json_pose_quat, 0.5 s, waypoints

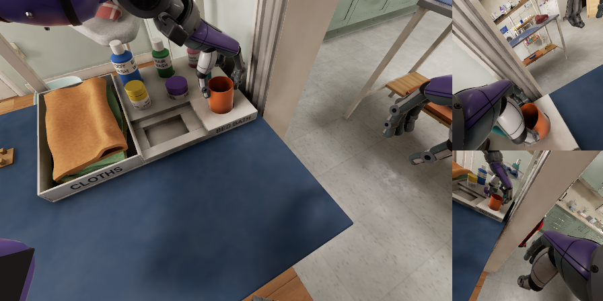R 405 -228 122, 0 0 -100, 94 35 0, 34, tips 15 22 124, 21 71 126, 4 71 125, -12 72 122. L 544 69 80, -2 -1 -100, -66 75 1, 49, tips 15 -13 124, 24 -77 125, 6 -76 125, -11 -43 56. Base. Head 8 56. Camera 197 10 357, 55 8 -83, 14 -99 0
{"right": {"position": [0.405, -0.228, 0.122], "rotation": [0.000, -0.570, -0.822, -0.001], "gripper": 0.034, "thumb": [0.015, 0.022, 0.124], "index": [0.021, 0.071, 0.126], "middle": [0.004, 0.071, 0.125], "ring": [-0.012, 0.072, 0.122]}, "left": {"position": [0.544, 0.069, 0.080], "rotation": [0.010, 0.351, -0.936, -0.001], "gripper": 0.049, "thumb": [0.015, -0.013, 0.124], "index": [0.024, -0.077, 0.125], "middle": [0.006, -0.076, 0.125], "ring": [-0.011, -0.043, 0.056]}, "base": [0.000, 0.000, 0.000], "head": [0.138, 0.978]}

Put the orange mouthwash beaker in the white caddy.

{"right": {"position": [0.405, -0.228, 0.123], "thumb": [0.015, 0.022, 0.125], "index": [0.021, 0.072, 0.126], "middle": [0.004, 0.072, 0.126], "ring": [-0.012, 0.071, 0.122]}, "left": {"rotation": [0.009, 0.352, -0.936, 0.000], "gripper": 0.063, "thumb": [0.014, -0.004, 0.124], "index": [0.024, -0.086, 0.126], "middle": [0.006, -0.087, 0.126], "ring": [-0.011, -0.042, 0.058]}, "head": [0.138, 0.975]}
